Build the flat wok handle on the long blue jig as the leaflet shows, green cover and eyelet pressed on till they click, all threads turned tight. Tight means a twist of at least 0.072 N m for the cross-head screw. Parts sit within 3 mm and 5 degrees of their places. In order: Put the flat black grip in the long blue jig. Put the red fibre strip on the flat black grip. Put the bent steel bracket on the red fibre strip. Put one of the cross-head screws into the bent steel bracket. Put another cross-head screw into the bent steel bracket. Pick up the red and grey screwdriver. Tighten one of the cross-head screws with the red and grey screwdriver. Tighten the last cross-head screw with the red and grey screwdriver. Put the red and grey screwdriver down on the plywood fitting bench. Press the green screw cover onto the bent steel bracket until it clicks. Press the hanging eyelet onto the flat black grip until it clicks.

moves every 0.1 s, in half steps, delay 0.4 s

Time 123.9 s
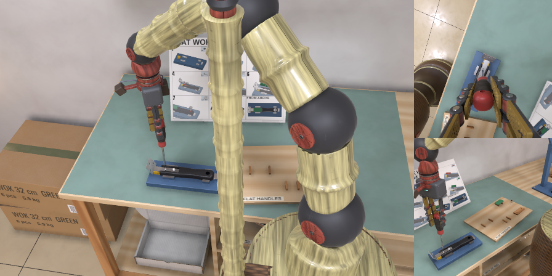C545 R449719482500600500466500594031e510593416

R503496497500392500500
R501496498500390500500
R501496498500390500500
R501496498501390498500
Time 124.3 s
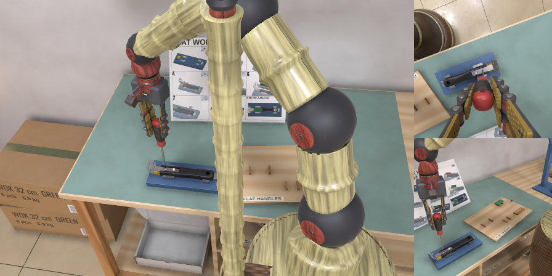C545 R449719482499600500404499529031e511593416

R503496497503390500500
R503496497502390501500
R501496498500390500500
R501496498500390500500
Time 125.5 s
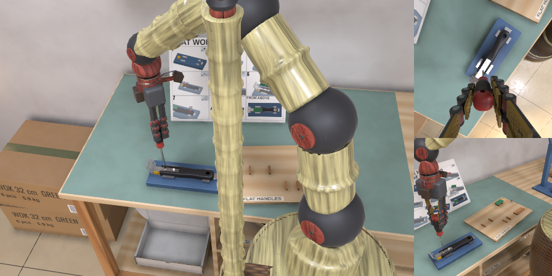C545 R450719481499600500548500412031e511594416

R503504497500436500500
R501514498500484500500
R501512498500542500500
R503506497500588500500
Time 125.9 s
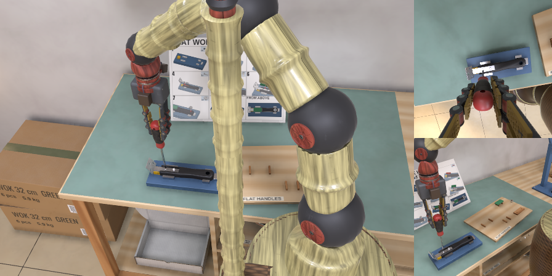C545 R449719482500600500597500476031e510594416

R503504497500608500500
R503504497500610500500
R503504497500612500500
R503504497500612500500
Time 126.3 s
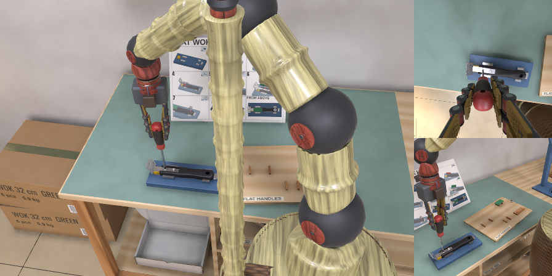C545 R449721482500600500600500491031e510594417

R503504497500612500500
R503504497500612500500
R504504498499612502500
R504504498499612502500
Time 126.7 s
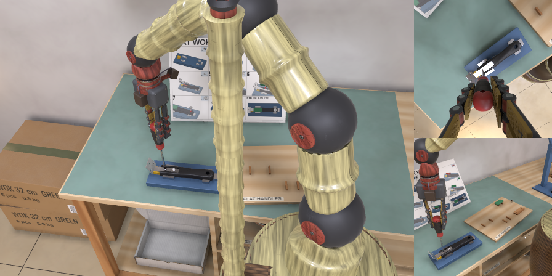C545 R449721482500600500554501416031e510594417

R503504497500612500500
R501504496500612500500
R503504497500610500500
R503504497499610502500
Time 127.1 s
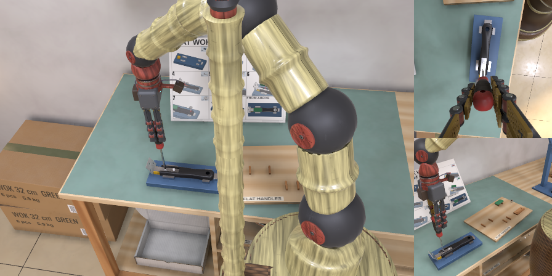C545 R449721482499600500474500403031e510594417

R504504495499612502500
R504504495500612500500
R501504496500612500500
R503504497500612500500
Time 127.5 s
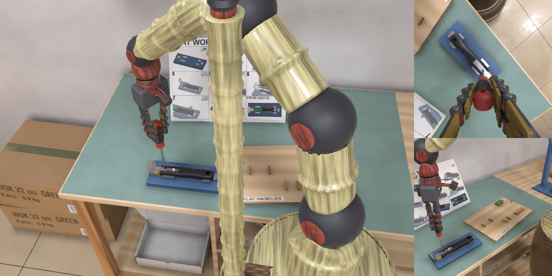C545 R449721482500600500417500444031e510595417

R503502497499612502500
R503502497499612502500
R503502497500612500500
R501502496500612500500
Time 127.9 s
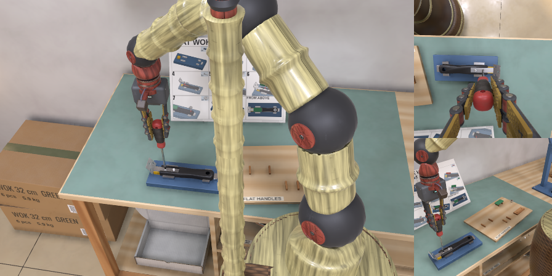C545 R449721482500600501406500533031e510595417

R501502496500612500500
R503502497500604500500
R503502497499566502500
hold
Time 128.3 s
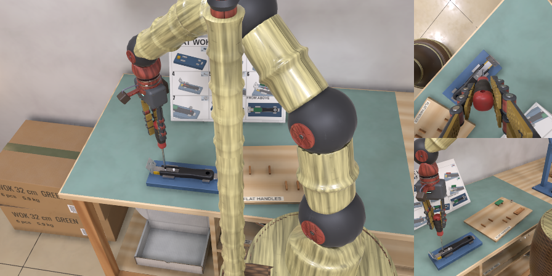C545 R449721482500600500451500587031e510595417

hold
R501502496500502500500
hold
hold
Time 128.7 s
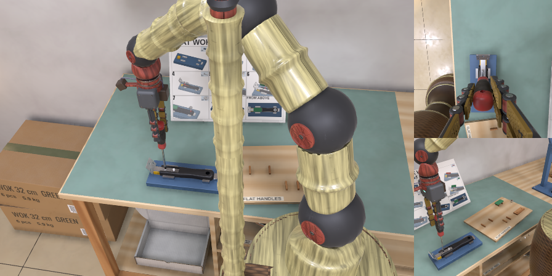C545 R449721482500600500519500598031e510595417

R503494497
R503486497500492500500
R503484497500454500500
R503488497502414501500
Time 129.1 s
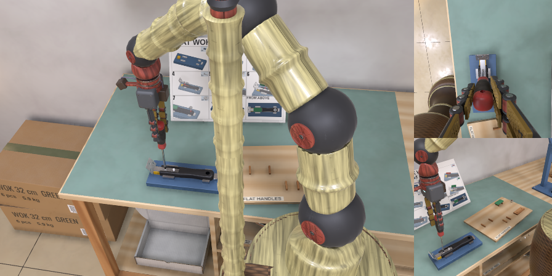C545 R449721482500600500520500598031e510595417

R503494497500394500500
R501496498500390500500
R501496498500390500500
R501496498500392500500
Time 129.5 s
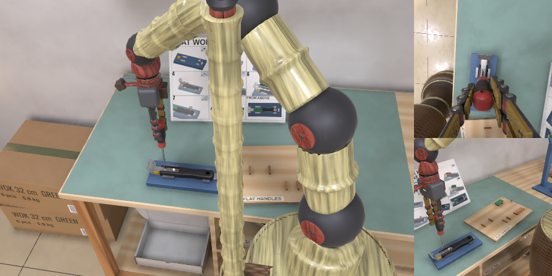C545 R449719482500600500486500599031e510594416

R503494497500390500500
R503496497500390500500
R501496498500390500500
R501496498500390500500
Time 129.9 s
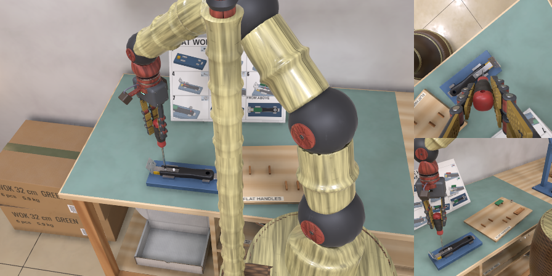C545 R449719482500600500424500565031e510594416

R501496498502390501500
R503496497502390501500
R503496497500390500500
R501496498500390500500
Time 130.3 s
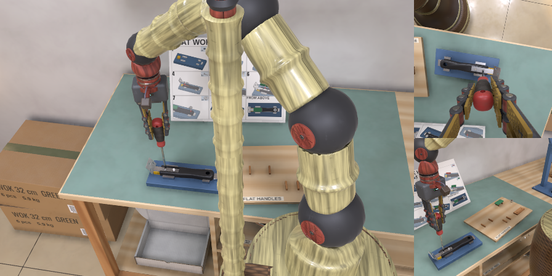C545 R449719482500600500401500489031e510594416

R501496498500390500500
R501496498503390500500
R501496496503390500500
R501496496500390500500
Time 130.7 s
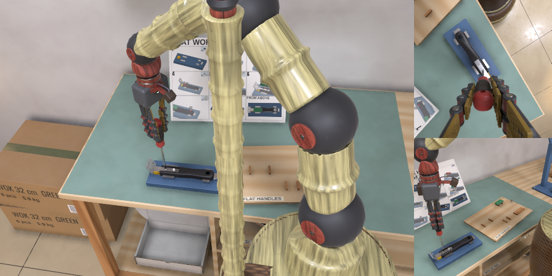C545 R450719482500600500450500414031e510594416

R501496498500390500500
R501496498500390500500
R503496497502390501500
R503496497502392501500
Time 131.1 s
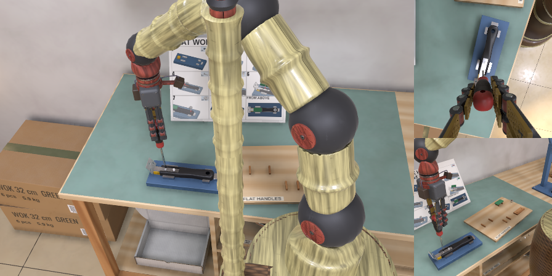C545 R449719481500600500520500402031e510594416

R501494498500392500500
R501496498500398500500
R501506498500434500500
R503514497500484500500
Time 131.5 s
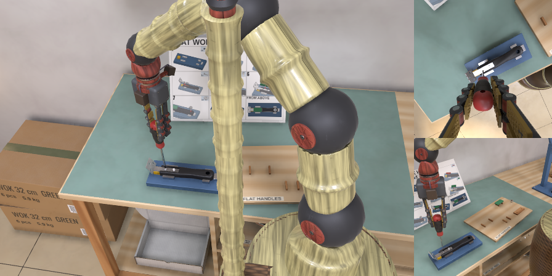C545 R449719481500600500585500448031e510594416

R503510497500540500500
R503506497500584500500
R503506497500604500500
R501504498500606500500
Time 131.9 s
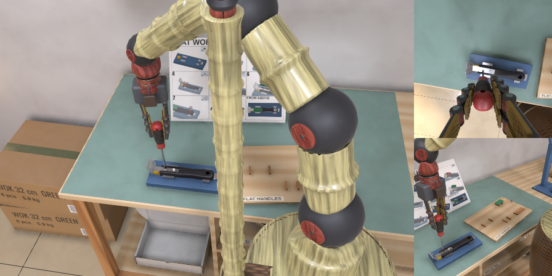C545 R449721482500600500600500503031e510595417

R503504497500606500500
R503504497500608500500
R503504497500608500500
R503504497500608500500
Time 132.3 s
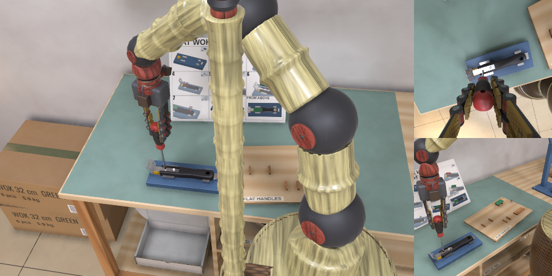C545 R449721482500600500579500439031e510595417

R503504497500608500500
R503504497500608500500
R503504497500606500500
R503504497500606500500
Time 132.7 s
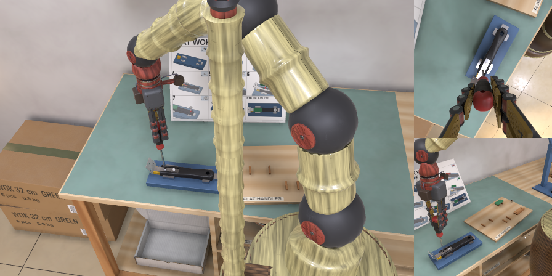C545 R449721482499600500521500402031e510595417

R503504497500608500500
R504504495500608500500
R504504495500608500500
R504504495500608500500
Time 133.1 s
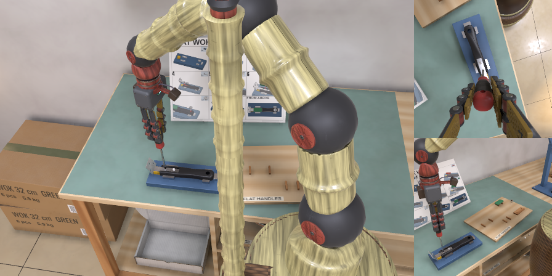C545 R449721482500600500446500416031e510595417

R503504497499606502500
R503504497499606502500
R503504497499608502500
R501504496500610500500
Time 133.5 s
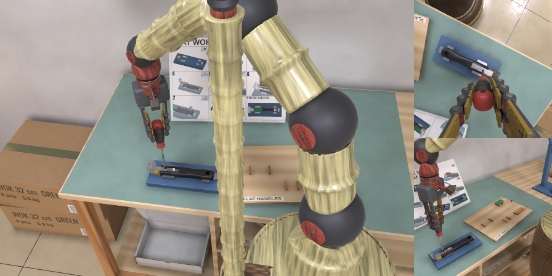C545 R449721482500600501400500490031e510595417

R501504496500610500500
R503504497499602502500
R503504497499566502500
Re489492509
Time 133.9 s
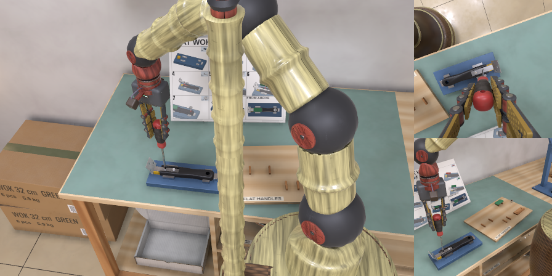C545 R449721482500600500423500563031e510595417

hold
hold
R504504495499494502500
R504502495500484503500
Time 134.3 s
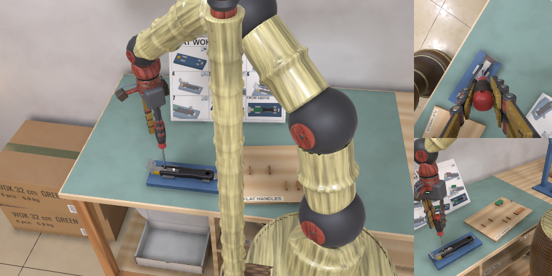C545 R449721482500600500459500591031e509594417

R504494495500486500500
R503484497500494500500
R507476495
R516474493
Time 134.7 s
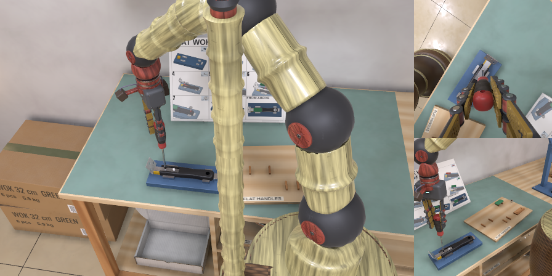C545 R450721482500600500454499589031e510594417

R532486490
R542498491500492500500
R528500495500456500500
R511496496498420499500
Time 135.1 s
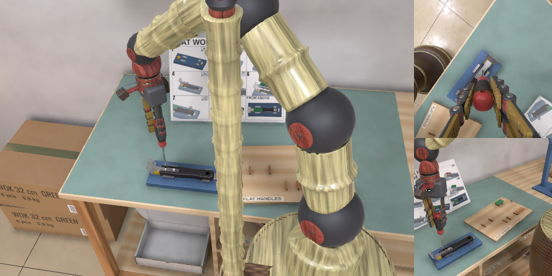C545 R450718481500600500452500588031e511593416

R501496498501402498500
R500498497501398498500
R503496497500396500500
R503496497500396500500
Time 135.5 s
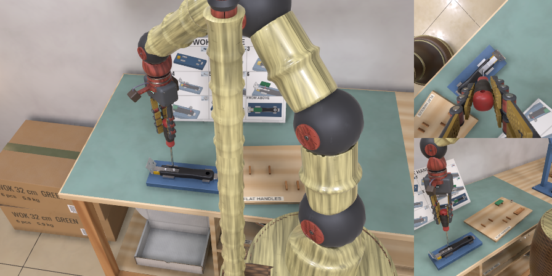C545 R457718480499600500427500569031e515591414

R501496498500398500500
R501496498500398500500
R501496498502398501500
R503496497502398501500
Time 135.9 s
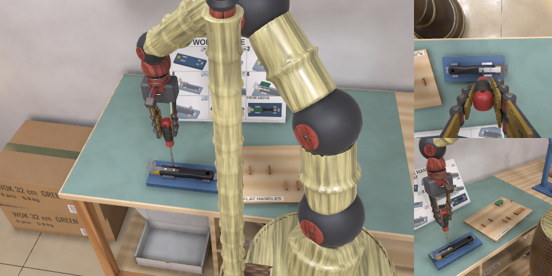C545 R456718480500600500400500508031e514591414

R503496497500396500500
R501496498501396498500
R501496498501398498500
R503496497500398500500
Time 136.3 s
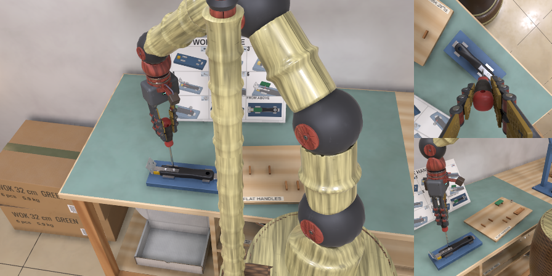C545 R456718480499600500423500436031e514591414

R503496497500398500500
R501496498502396501500
R500496497502396501500
R503496497500398500500
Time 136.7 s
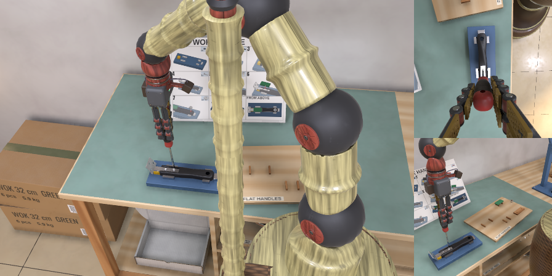C545 R456718480500600500490500401031e514591414

R503496497500398500500
R501496498500398500500
R501496498500396500500
R501496498502404501500
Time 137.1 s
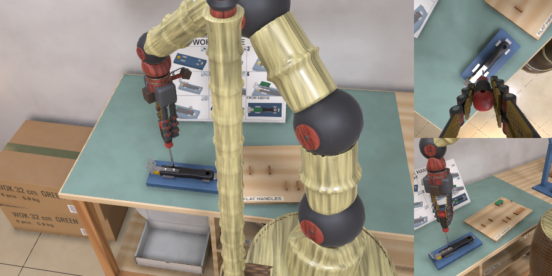C545 R456718480500600500569500428031e514591414

R503496497502440501500
Re489498509
R501494498500496500500
hold
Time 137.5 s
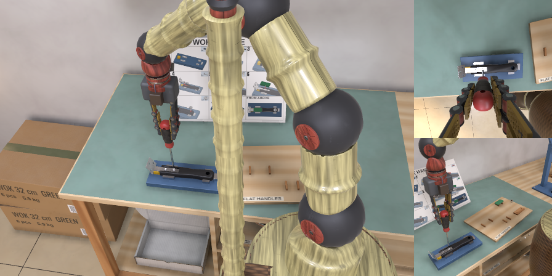C545 R456718480500600500599500487031e514591414

hold
hold
hold
R501498496
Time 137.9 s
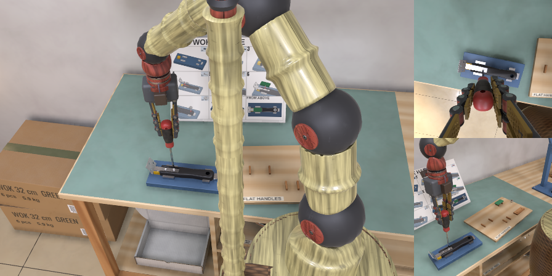C545 R456718480500600500600500505031e514590414

R501502496
R501510496
R501514496500508500500
R501508498500546500500
R501504498500586500500
R503504497500606500500
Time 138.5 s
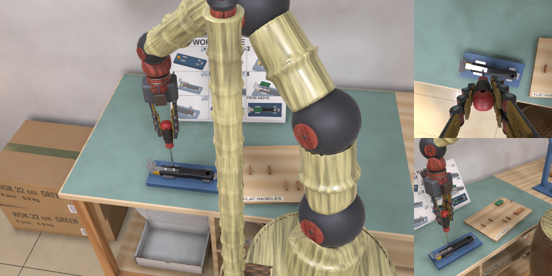C545 R456719480500600500600500505031e514590414

R503504497500612500500
R503504497500612500500
R503504497500610500500
R503504497500610500500
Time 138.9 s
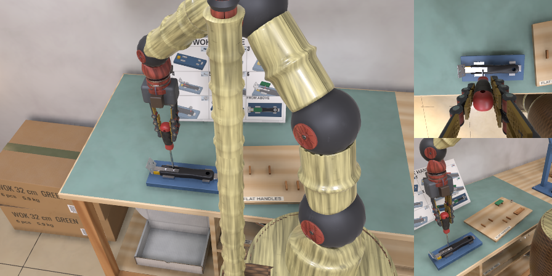C545 R456720480500600500596500472031e513591415

R504504498500612500500
R504504498499612502500
R504504498499612502500
R503504497498612499500
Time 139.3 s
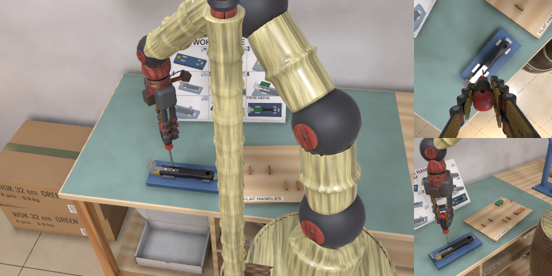C545 R456720480500600501536501407031e513591415

R501504496498612499500
R504504495500610500500
R504504495499610502500
R504504495499612502500
